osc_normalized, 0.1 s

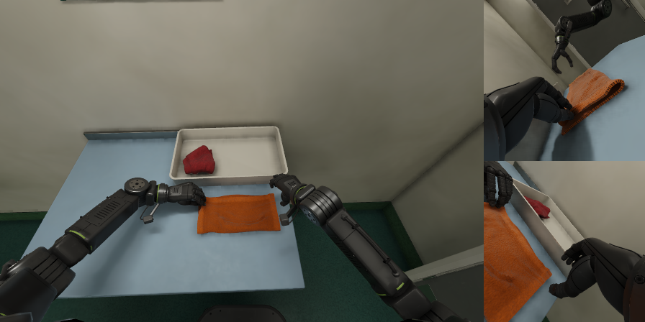R 460 -113 87, 19 8 -98, 90 38 21, 49, tips 13 9 104, 18 70 105, 3 70 105, -10 71 102, -23 72 92. L 461 135 25, 7 -57 -82, -10 81 -58, 1, tips 12 -30 106, 17 -44 106, 2 -43 108, -11 -39 102, -23 -40 92. Base. Head 0 52. Camera 129 0 674, 62 0 -78, 0 -100 0

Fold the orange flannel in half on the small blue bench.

[0.000, 0.000, 0.000, 0.000, 0.000, 0.000, -0.20, 0.000, 0.000, 0.000, 0.000, 0.000, 0.000, 0.000, 0.000, 0.000, 0.000, 0.000, 0.000, 0.000, 0.000, 0.000, 0.000, 0.000, 0.000, 0.000, 0.000, 0.000, 0.71, 0.000, 0.081, 0.006, 0.001, -0.051, -0.006, 0.000, -0.064, 0.000, -0.006, -0.059, 0.001, 0.012, -0.052, 0.000, 0.000, 0.000, 0.000, 0.000, 0.000]
